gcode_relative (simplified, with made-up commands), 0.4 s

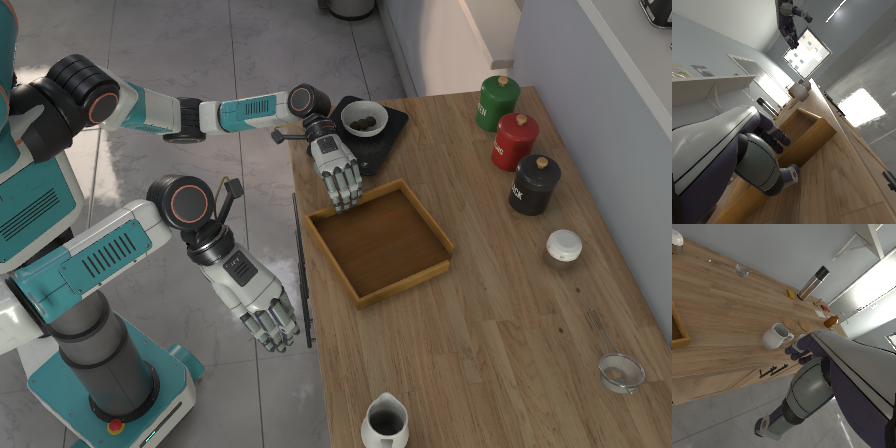R 554 75 204, 0 0 -100, 100 0 0, 93, tips 15 -10 122, 21 103 119, 4 105 123, -13 105 119, -28 101 98. L 431 430 29, 50 -25 -83, -66 50 -55, 28, tips 15 -26 122, 21 -71 123, 4 -67 123, -13 -68 120, -28 -69 108. Camera 928 -247 1027, -37 50 -79, 80 60 0

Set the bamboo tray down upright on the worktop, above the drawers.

T2 G91 G1 X-21.3 Y10.8 Z71.9 A0.0 B0.0 C0.0 S40.5
T2 M100 (thumb) -0.1 0.2 0.1
T2 M100 (index) 0.3 -3.9 0.0
T2 M100 (middle) 0.0 -5.7 0.0
T2 M100 (ring) 0.0 -5.7 0.0
T2 M100 (little) 0.2 -5.6 -1.0
